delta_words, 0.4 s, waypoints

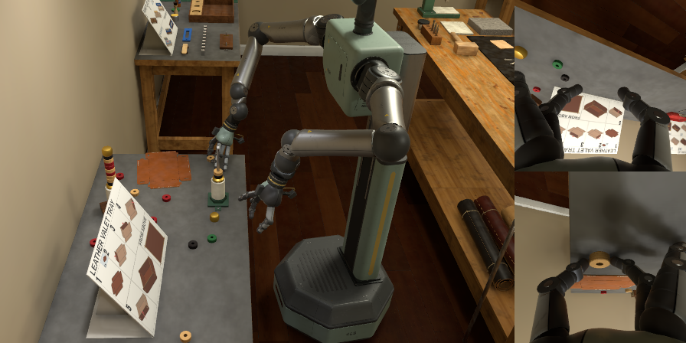R -147 1273 1856, -48 86 -19, 39 1 -92, 32, tips 0 -26 145, 23 99 132, 0 23 146, -23 100 131. L 38 1109 1262, -37 92 -15, 37 -1 -93, 53, tips 0 36 145, 23 -102 129, 0 -35 147, -23 -102 129. Base. Camera 1291, 2 59 81, 100 -4 0

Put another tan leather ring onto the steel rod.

R up 11 away 1 tipaway 0 close 18t500513496i500499501m500482493r500498501 L right 0 open 1t500500500i500501501m500500500r500500501 B499500500
